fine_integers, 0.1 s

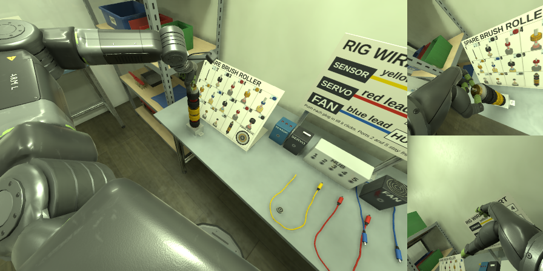R 410 -297 438, 46 89 0, 82 -42 39, 96, tips 15 -12 123, 21 106 124, 4 106 125, -13 107 122, -28 104 102. L 483 358 253, -1 0 -100, -93 -37 0, 12, tips 19 -27 107, 18 -65 108, 7 -44 68, -10 -40 60, -21 -40 55. Base. Head 31 52. Camera 55 40 622, 53 32 -79, 52 -85 0
41029,-29713,43810,-14186,-13199,-18190,9600,1498,-1196,12309,2111,10564,12424,397,10618,12530,-1253,10668,12163,-2812,10437,10222,48258,35806,25308,25959,-17657,-86,1220,1897,-2710,10704,1765,-6488,10809,662,-4372,6770,-996,-4014,6043,-2112,-3963,5479,0,0,0,5488,9016

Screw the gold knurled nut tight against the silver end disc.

41053,-29689,43810,-14197,-13197,-18186,9600,1493,-1193,12310,2112,10562,12425,393,10616,12531,-1256,10666,12164,-2814,10435,10224,48243,35843,25187,21598,-22738,37,0,1897,-5110,9404,2286,-4083,9329,662,-4372,6470,-996,-4114,5743,-2112,-4063,5279,-12,2,3,5515,9009
